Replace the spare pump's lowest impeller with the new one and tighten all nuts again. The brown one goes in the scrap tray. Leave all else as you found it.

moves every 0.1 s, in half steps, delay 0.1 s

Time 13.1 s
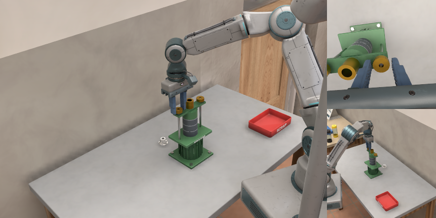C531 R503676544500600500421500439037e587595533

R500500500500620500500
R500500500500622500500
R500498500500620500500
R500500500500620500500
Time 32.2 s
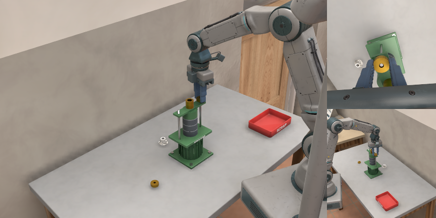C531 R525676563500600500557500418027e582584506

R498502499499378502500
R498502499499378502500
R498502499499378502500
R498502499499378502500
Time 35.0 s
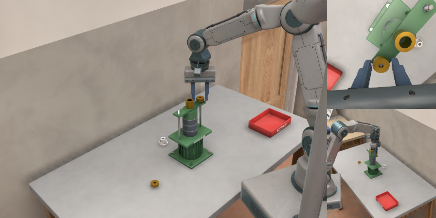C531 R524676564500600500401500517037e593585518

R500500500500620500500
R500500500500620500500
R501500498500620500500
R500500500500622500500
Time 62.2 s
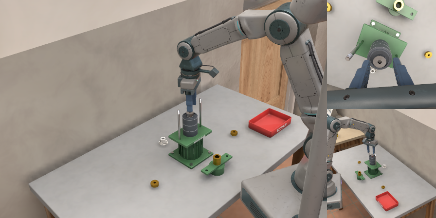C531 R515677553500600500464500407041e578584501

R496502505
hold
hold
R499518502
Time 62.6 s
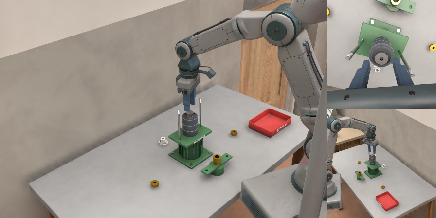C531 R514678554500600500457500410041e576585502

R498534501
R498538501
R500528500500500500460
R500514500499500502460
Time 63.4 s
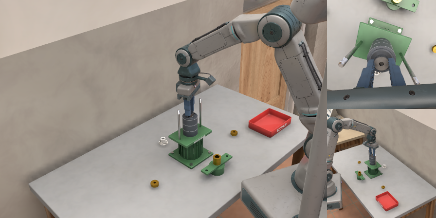C531 R514684554500600500457500410025e574586503

R500504500500408500500
R502504501500384500500
R502504501500378500500
R501504502500378500500
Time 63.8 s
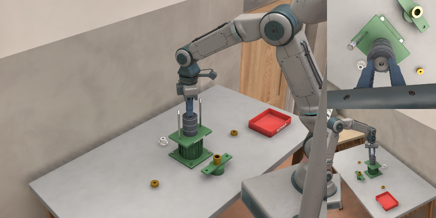C531 R514684554500600500518500402025e575586505

R501504502500378500500
R501504502500378500500
R501504502500378500500
R499504504500378500500
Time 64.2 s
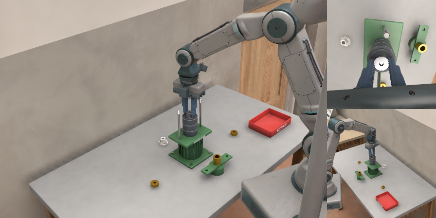C531 R514684554500600500586500449025e578586508

R499504504500378500500
R499504504500378500500
R499504504500378500500
R499504504500378500500
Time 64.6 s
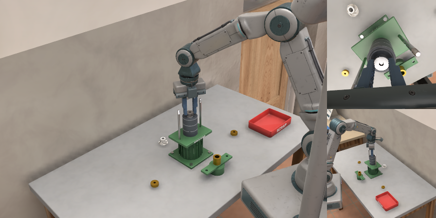C531 R514684554500600500595500531025e580586511

R499504504500378500500
R497504503499380502500
R497504503499380502500
R497504503499378502500
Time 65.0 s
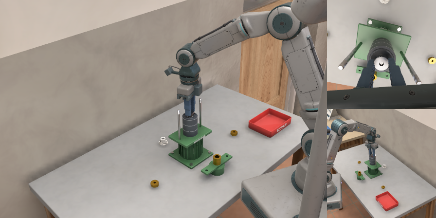C531 R514684554500600500540500592025e582587515

R497504503499378502500e516508530
R497504503499378502500
R497504503499378502500
R498502501499378502500
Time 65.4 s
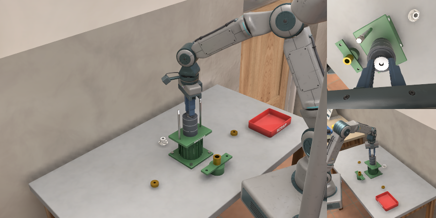C531 R514684554500600500457500590025e586588520

R498502501499378502500
R498502501501378502500
R498502501501386502500
R499502502500426500500
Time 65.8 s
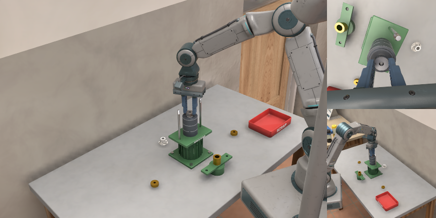C531 R514684554500600500404500527025e589590525

R499502502500468500500
hold
hold
R500502500500500500510
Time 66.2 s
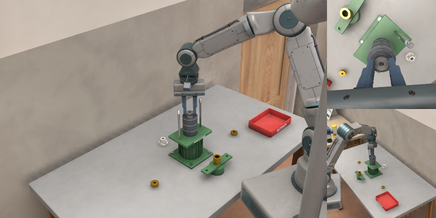C531 R514684554500600500400500505025e590591528

hold
hold
hold
R500500500499508502500
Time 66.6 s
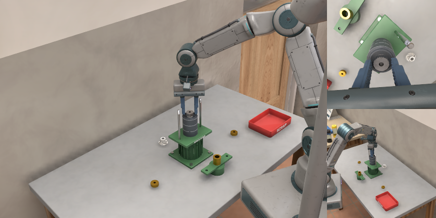C531 R514685554500600500400500505035e590591528

R500500500500548500500
R500500500500592500500
R498500499500614500500
R500500500500620500500
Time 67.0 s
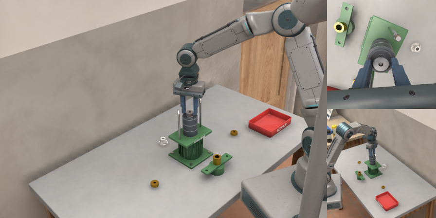C531 R514685554500600500411500546035e588590525

R502500501500620500500
R501500498500620500500
R500500500500620500500
R500500500498622499500
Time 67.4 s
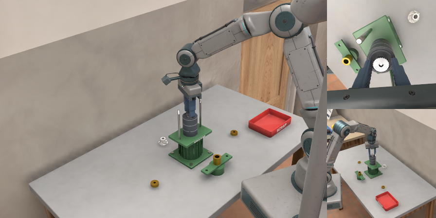C531 R514685554500600500476500597035e585588520

R500500500498622499500
R500500500501620498500
R500500500501620498500
R500500500500620500500
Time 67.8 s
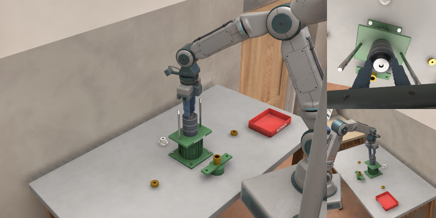C531 R514685554500600500557500582035e582587515

R500500500500622500500
R500500500500620500500
R500500500500620500500
R500500500500620500500
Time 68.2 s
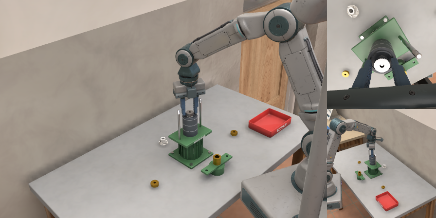C531 R513685554500600500599500510035e580587511

R501500498500622500500
R500500500500622500500
R502500501500620500500
R500500500500620500500e492500491
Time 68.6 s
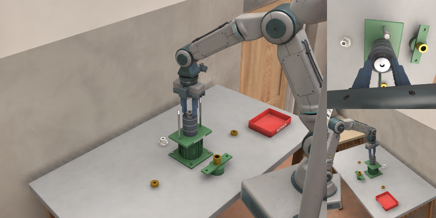C531 R514685554500600500573500431035e577586508

R500500500500620500500
R500500500500614500465
R500500500500574500500
R500500500500530500500
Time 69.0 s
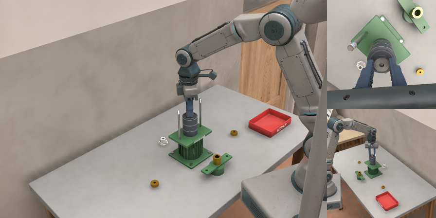C531 R514685554500600500500500400025e575586505

hold
R499500502500490500500
R499500502500450500500
R499498502500404500500
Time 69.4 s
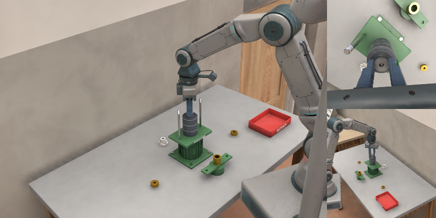C531 R514685554500600500500500400025e575586505

R499498502500378500500
R499498502500372500500
R499498502500372500500
R499498502499372502500
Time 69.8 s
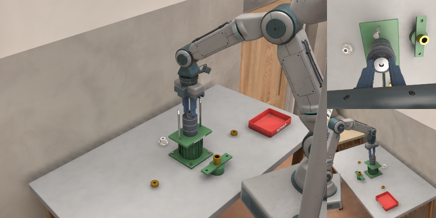C531 R514685554500600500574500433025e577586508

R499498502499372502500
R499498504499372502500
R499498504500372500500
R499498504499372502500
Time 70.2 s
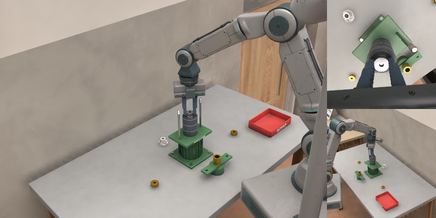C531 R514685554500600500599500515025e579586511

R499498504501372502500
R499498504501372502500
R497498503501372502500
R497498503499372502500
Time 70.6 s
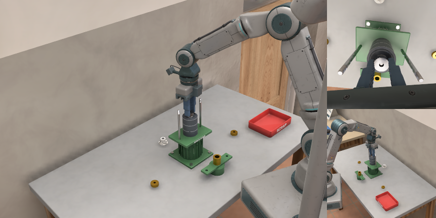C531 R514685554500600500550500587025e582587515

R497498503499372502500
R497498503499372502500
R498498501499372502500
R498498501499372502500e522510532
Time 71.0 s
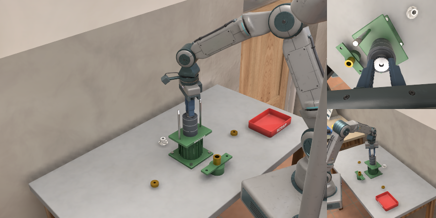C531 R514685554501600500464500593025e585588519

R498498501499372502500
R499498502499372502500
R499498502499374502500
R499496502499382502500
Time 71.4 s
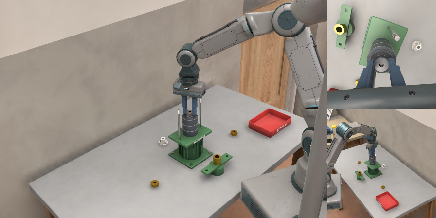C531 R514685554501600500405501530025e588590525

R499496502499424502500
R499496502499468502500
hold
hold
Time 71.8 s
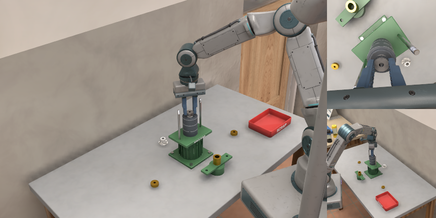C531 R514685554500600500401500485025e591592530

R499498502500502500510
hold
hold
hold
